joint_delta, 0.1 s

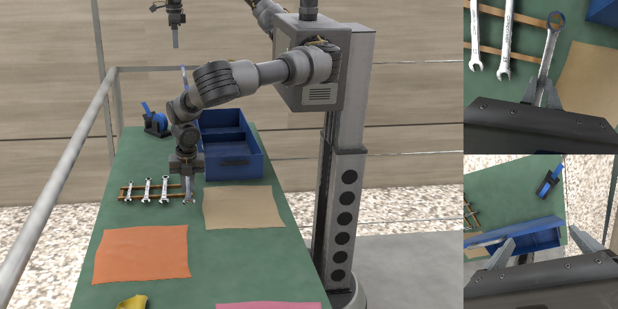R joints 140 39 -126 99 -84 36 140, 499 -353 418, 0 0 -100, 0 -100 0, 110. L joints 93 33 -124 106 -51 -3 68, 481 226 55, 0 -14 -99, -100 3 0, 17. Torso joints 779. Base. Camera 497 1579 786, -11 -90 -41, -99 12 0

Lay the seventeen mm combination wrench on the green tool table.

R497503500503503496502500 L490553512543483473483483 T503 B500500500
